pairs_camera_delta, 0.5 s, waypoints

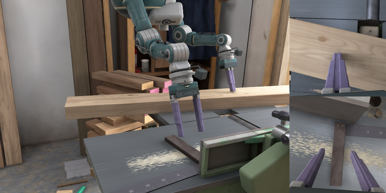R 135 98 772, 17 98 -3, -87 14 -46, 62. L 407 -36 1222, 18 98 -2, -87 14 -47, 0. Camera 394, 0 -96 -29

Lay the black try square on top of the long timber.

R: position x=+5 y=+52 z=+4 rotation rx=+0.0 ry=-0.5 rz=-0.1 | L: position x=-1 y=+4 z=+1 rotation rx=+0.2 ry=+0.0 rz=+0.1
